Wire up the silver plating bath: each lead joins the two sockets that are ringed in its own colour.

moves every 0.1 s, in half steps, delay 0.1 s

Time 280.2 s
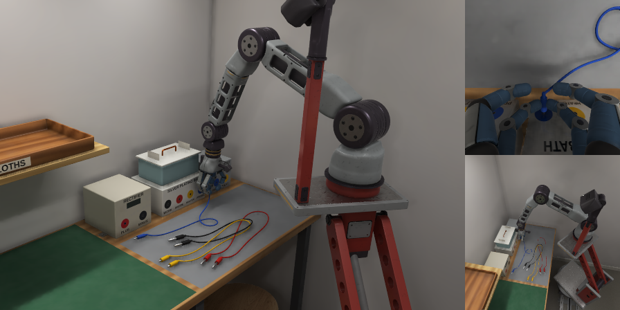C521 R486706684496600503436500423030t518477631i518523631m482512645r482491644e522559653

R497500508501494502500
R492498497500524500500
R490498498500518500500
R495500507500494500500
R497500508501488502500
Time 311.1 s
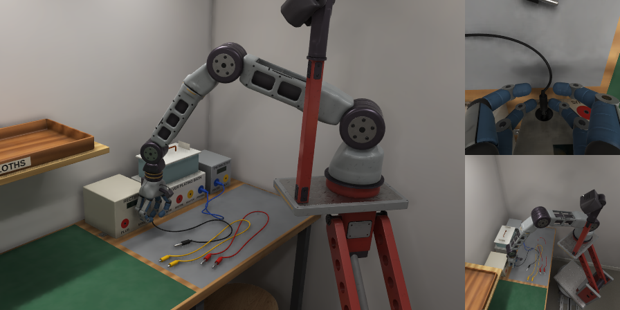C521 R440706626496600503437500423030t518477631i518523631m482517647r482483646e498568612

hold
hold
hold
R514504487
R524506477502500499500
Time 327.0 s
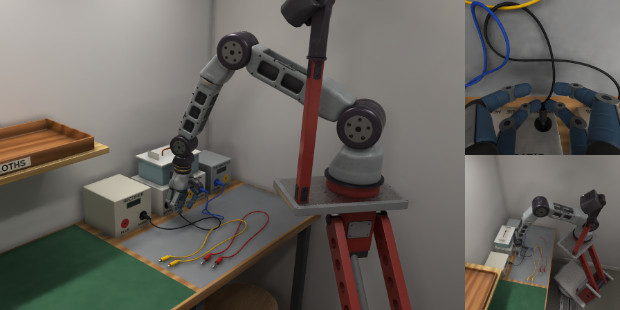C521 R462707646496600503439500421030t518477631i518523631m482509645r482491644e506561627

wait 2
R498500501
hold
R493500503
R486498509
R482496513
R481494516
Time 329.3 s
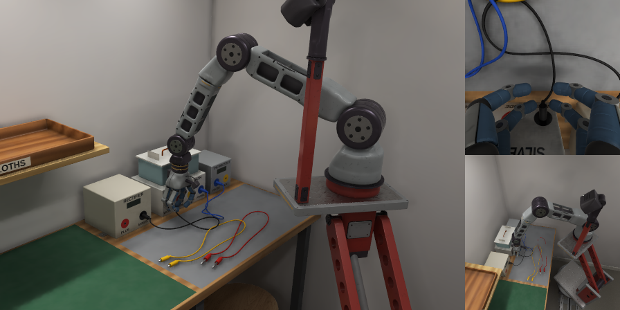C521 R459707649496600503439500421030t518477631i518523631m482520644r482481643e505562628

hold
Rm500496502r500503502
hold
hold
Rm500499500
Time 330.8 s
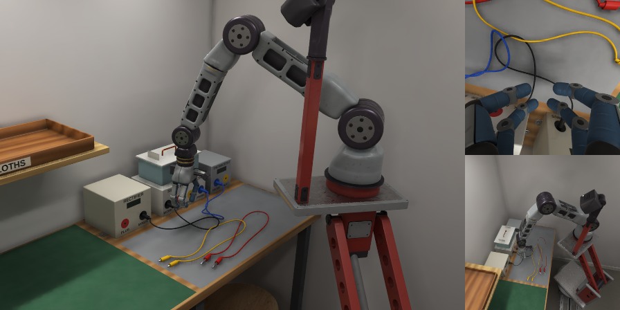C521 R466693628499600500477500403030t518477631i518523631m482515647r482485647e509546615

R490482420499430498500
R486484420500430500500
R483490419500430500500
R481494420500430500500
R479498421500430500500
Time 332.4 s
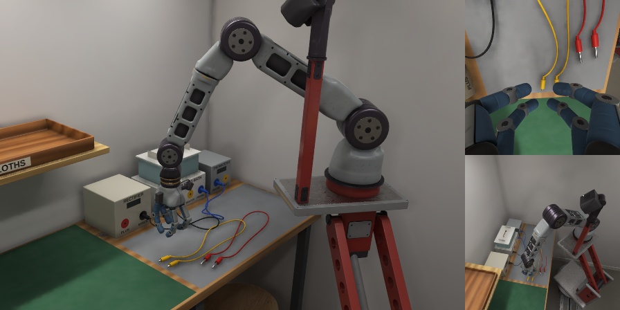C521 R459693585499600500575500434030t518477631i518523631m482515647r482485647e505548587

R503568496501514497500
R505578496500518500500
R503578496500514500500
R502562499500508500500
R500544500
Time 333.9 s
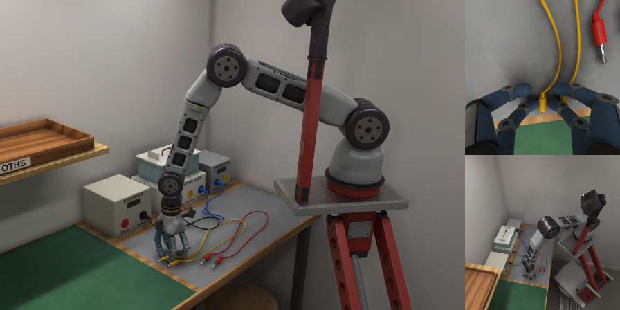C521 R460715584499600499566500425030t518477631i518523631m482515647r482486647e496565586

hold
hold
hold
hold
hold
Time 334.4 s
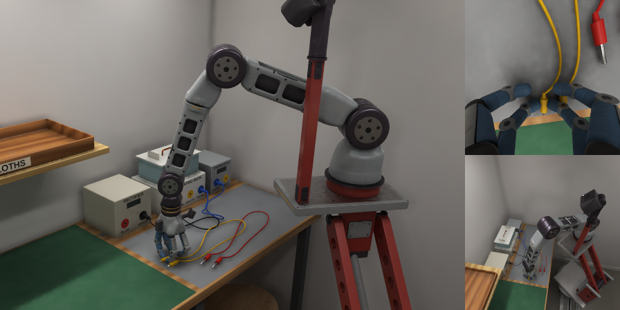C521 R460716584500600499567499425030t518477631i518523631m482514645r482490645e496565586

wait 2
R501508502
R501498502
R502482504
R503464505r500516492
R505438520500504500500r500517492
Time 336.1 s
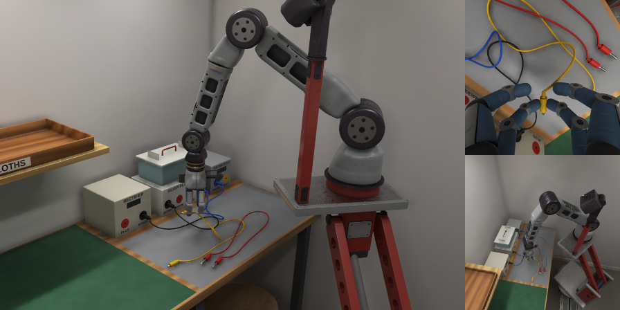C521 R479693622500600500502500400030t518477631i518523631m482513645r482490645e513541615

R538510597500556500500
R534516597502556499500
R527522598502556499500
R516530601502552504500
R503538603503544507500
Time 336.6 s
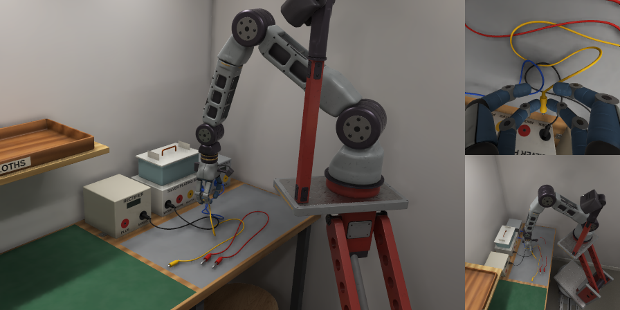C521 R487697647500600500453500412030t518477631i518523631m482513645r482490645e517546633

R488542595505530506500
R478540579504516505500
R472530558504506503500
R474520539
R482508518
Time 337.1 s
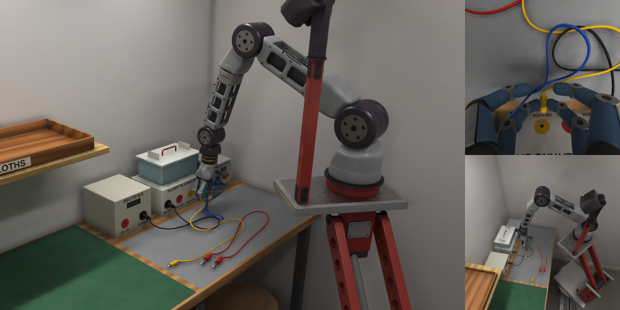C521 R483706668496600503437500422030t518477631i518523631m482513645r482490645e517557644

hold
hold
R500500500
hold
R492500506
R484500512
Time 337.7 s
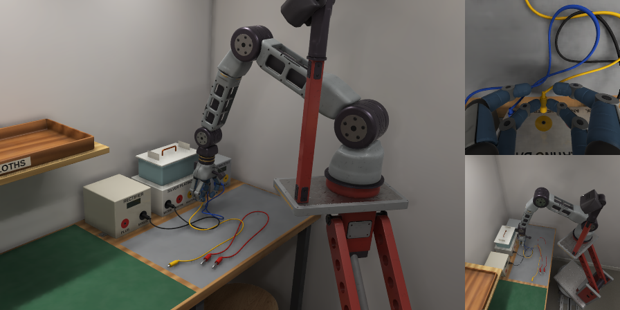C521 R481707669496600503437500422030t518477631i518523631m482513645r482490645e516558644

R482500513
R484500512
R489500510
R491500509
R494498512500490500500
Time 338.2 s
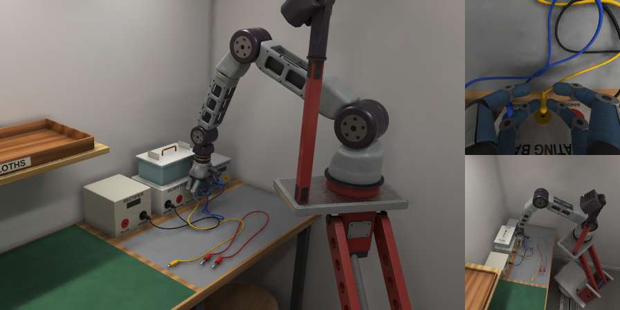C521 R477707672496600503437500422030t518477631i518523631m482513645r482490645e516560645

R497498512500484500500
R494498505500506500500
R489498496500528500500
R492498502500508500500
R498498510501480502500
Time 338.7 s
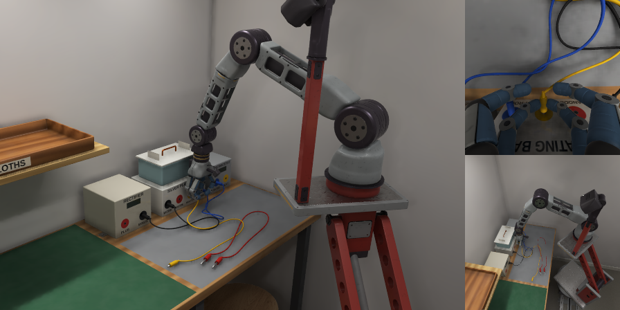C521 R476706673497600503435500424030t518477631i518523631m482513645r482490645e516560645

R495498507501494502500
R490498498501524502500
R491498500500518500500
R496498506500494500500
R497498508501488502500
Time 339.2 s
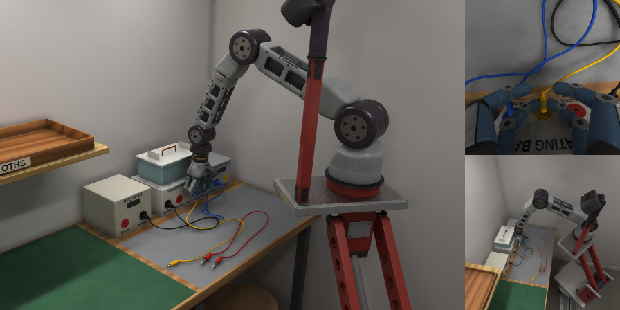C521 R476706673497600503435500424030t518477631i518523631m482513646r482490645e516560645

hold
hold
Rm500504500r500497499
Rm500507500r500491499
Rm500509499r500491498
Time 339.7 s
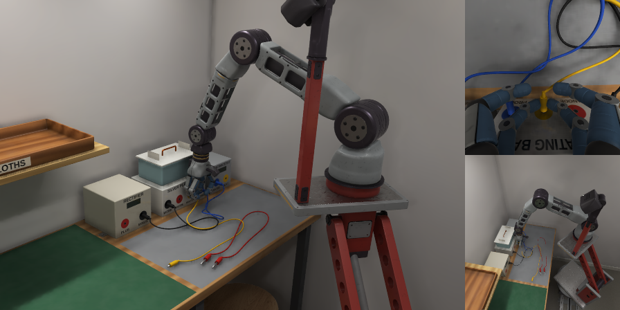C521 R475706674496600503437500422030t518477631i518523631m482517645r482486644e516560645

Rm500506500r500490500
R502500499m500500501r500498502
Rm500496501r500502502
Rr500504502
hold
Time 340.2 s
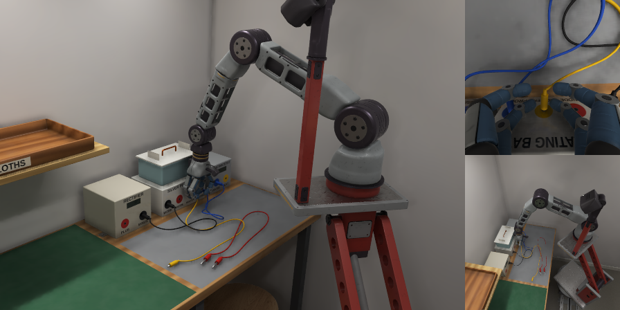C521 R476706674496600503437500422030t518477631i518523631m482518646r482482646e516560645

hold
R507502492
R515506484m500499501
R518508478
R518508478
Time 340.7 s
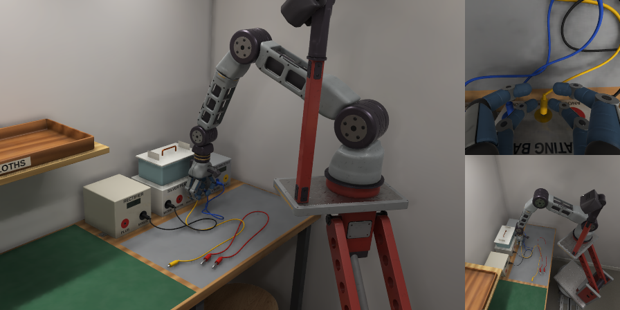C521 R478707671496600503437500423029t518478631i518523631m482516647r482484646e516559645

hold
R505502496
R500500500
hold
Rm500490498r500510499
Rm500481492r500519492
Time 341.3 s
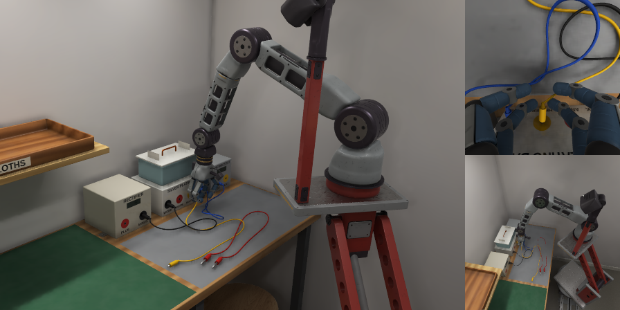C521 R480707669496600503437500423030t518477631i518523631m482514647r482485646e516559644

Rm500481492r500518492
Rm500485492r500518491
Rm500482491r500518491
hold
hold
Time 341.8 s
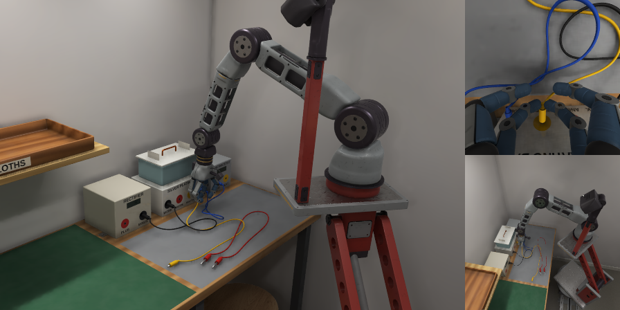C521 R480708669496600503437500423030t518477631i518523631m482509645r482491645e516559644

hold
hold
hold
R501498502
R500498504
R495498509
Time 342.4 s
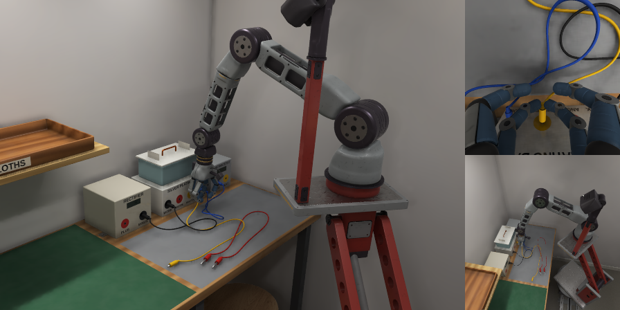C521 R480707670496600503437500423030t518477631i518523631m482509645r482491645e516559645

R489498510
R484496512
R484494512
R483494515
R484496512
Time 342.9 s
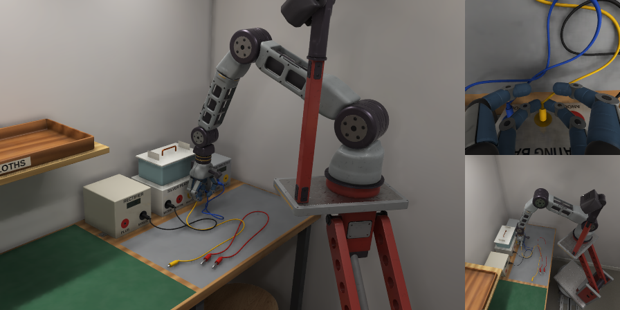C521 R478707671497600502437500423030t518477631i518523631m482508645r482491645e516560645

R484498512
hold
R490496507
R495498504
R497498504
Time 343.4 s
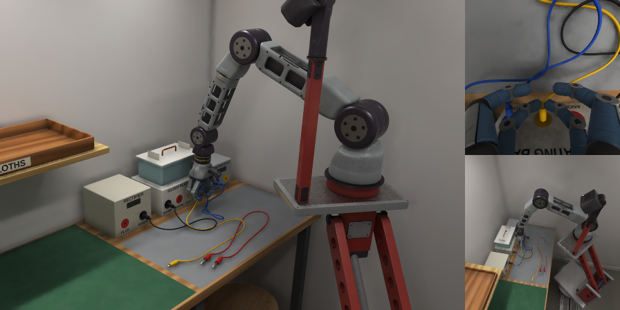C521 R478707671497600503437500423030t518477631i518523631m482508645r482491644e516560645

hold
hold
Rm500503499r500498499
Rm500509499r500491499
Rm500509498r500491498
Rm500509498r500491498
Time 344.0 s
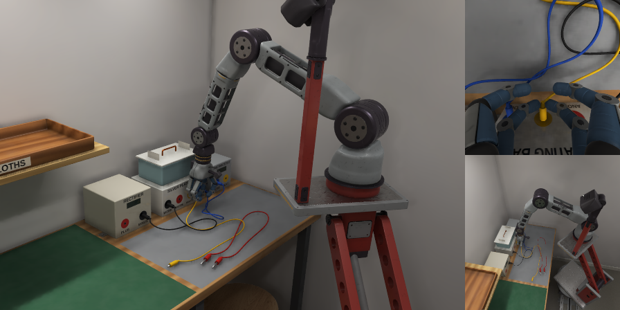C521 R478707672496600503437500422030t518477631i518523631m482515643r482485643e516560645

Rm500504501r500496501
Rm500499503r500501503
Rm500495503r500505503
Rm500496502r500504502
Rr500503501
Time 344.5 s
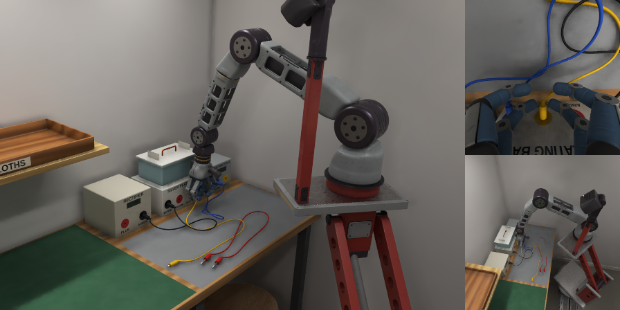C521 R478707672496600503437500423030t518477631i518523631m482516646r482484646e516560645

hold
hold
hold
R506482488
R512462474499498498500
R519448444498492496500
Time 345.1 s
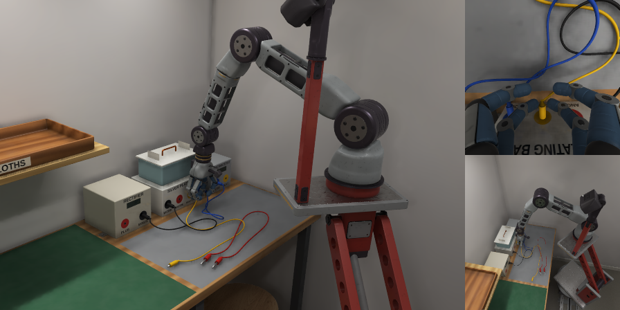C521 R479703669496600503437500422030t518477631i518523631m482515646r482485646e517556643

R522450416497482495500
R518456396497464493500
R509468389497450493500
R497476388497440495500
R489480390499436498500
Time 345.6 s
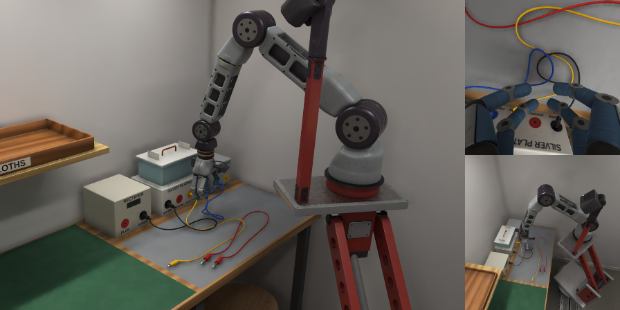C521 R482693644501600501467501406030t518477631i518523631m482515646r482485646e516543627

R481484392498434501500
R475486394498434501500
R471490394499434498500
R468492393499434498500
R468496393498436501500
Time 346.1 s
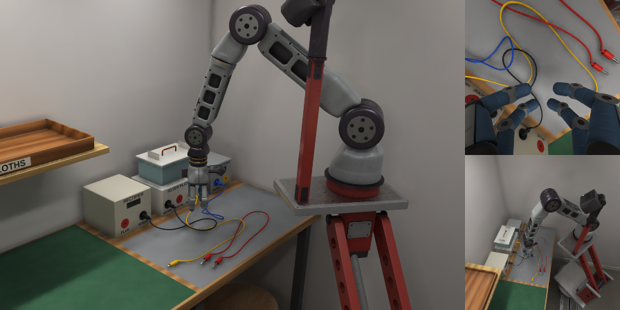C521 R476690616501600501525500403030t518477631i518523631m482515646r482485646e512540608

R468498393498436501500
R468504393500438500500
R470508392500442500500
R475512399498454501500
R481512409498470501500
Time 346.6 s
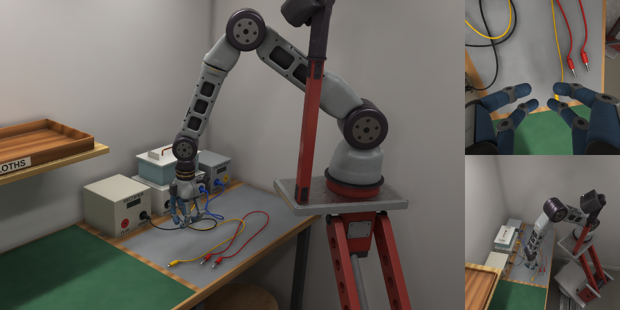C521 R468692587500600500572500430030t518477631i518523631m482515646r482485646e508542589

R487512431500484500500
R492510451500492500500
R497506475
hold
R500500500
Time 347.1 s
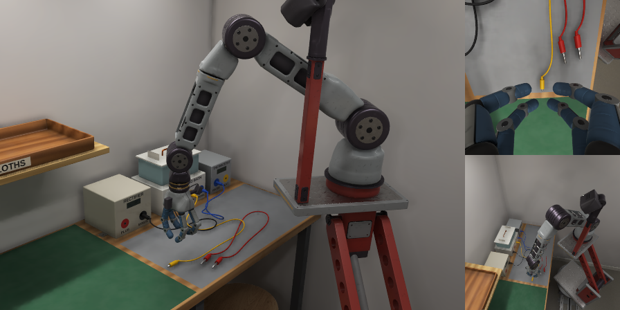C521 R467693578500600501575500434030t518477631i518523631m482515646r482485646e507544581

hold
R500504500
R500520500
R498542501
R499566503498502501500
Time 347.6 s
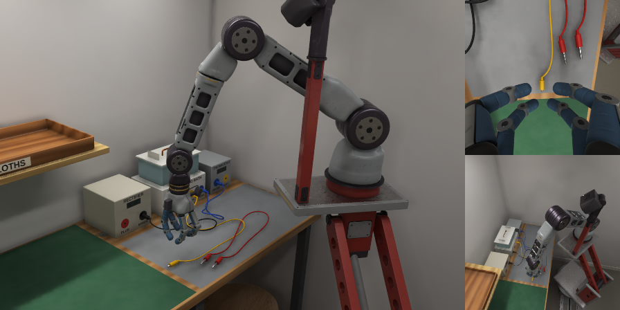C521 R467697578500600500575500434030t518477631i518523631m482515646r482485646e505548581

R501580502
R501576502
R500562500
R500544500
R500532500
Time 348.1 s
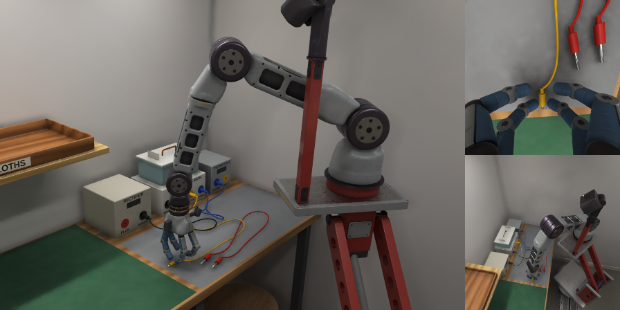C521 R467714578500600500575500433030t518477631i518523631m482515646r482485646e498562581

R502524499
R502522499
R502522499m500499502r500500502
Rm500497503
Rm500494502r500503503
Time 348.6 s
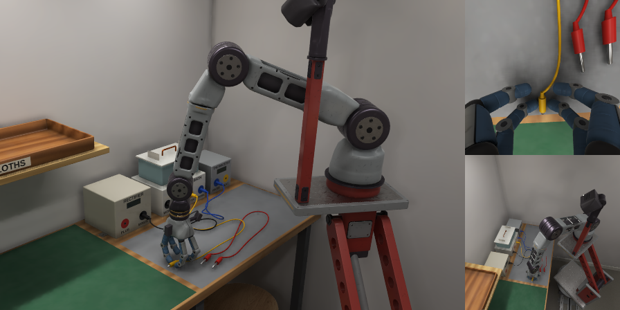C521 R467716578499600499575500433030t518477631i518523631m482515645r482485646e497563581

Rm500492502r500504502
Rr500505502
Rm500484495r500516495
Rm500481491r500519491
hold
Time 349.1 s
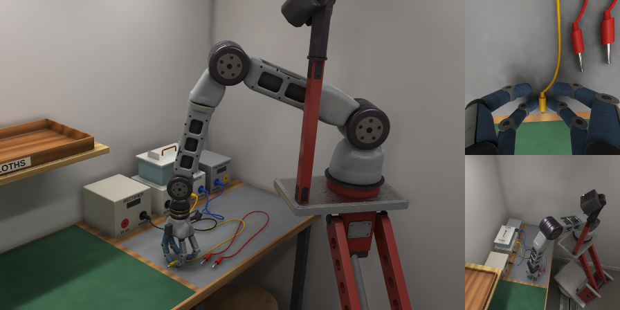C521 R467716578499600499575500434029t518477631i518523631m482512645r482488645e497563582

hold
hold
Rr500516494
hold
hold
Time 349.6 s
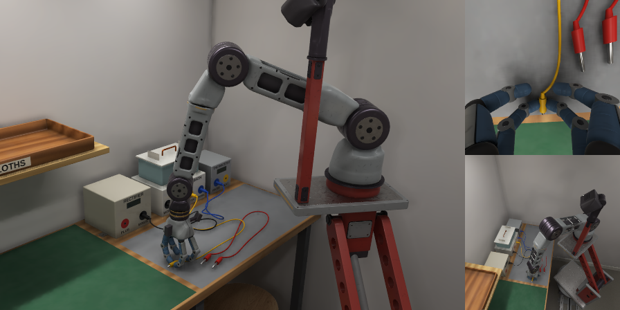C521 R467716578499600499575500433030t518477631i518523631m482512644r482488644e497563581

hold
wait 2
R503510501
R503498501
R504484503
R504466509
